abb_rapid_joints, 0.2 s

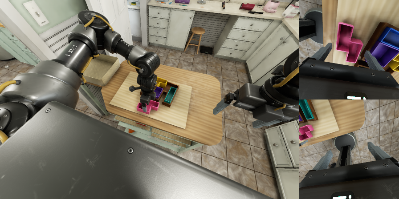R joints 125 31 -90 142 -76 32 -155, 342 -181 327, 0 0 -100, 0 -100 0, 110. L joints 94 23 -112 122 -70 -8 100, 415 163 82, 1 -1 -100, 100 6 1, 102. Torso joints 812. Base. Head 23 57. Camera 114 27 634, 50 21 -84, 39 -92 0
T_ROB_R: MoveAbsJ [124.9,30.7,-90.0,142.0,-75.7,32.1,-154.5], vmax, fine, tool0;
T_ROB_R: g_MoveTo 110.0;
T_ROB_L: MoveAbsJ [93.7,23.2,-112.4,121.8,-69.9,-8.3,99.7], vmax, fine, tool0;
T_ROB_L: g_MoveTo 101.7;
Set_torso [811.8];
Set_base [0.0,0.0,0.0];
Set_head [22.7,57.2];

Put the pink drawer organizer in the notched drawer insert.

T_ROB_R: MoveAbsJ [124.9,30.6,-90.0,141.9,-75.7,32.1,-154.6], vmax, fine, tool0;
T_ROB_L: MoveAbsJ [92.5,23.2,-112.8,120.9,-69.5,-9.3,98.8], vmax, fine, tool0;
Set_base [-0.2,0.0,0.0];
Set_head [22.6,57.2];
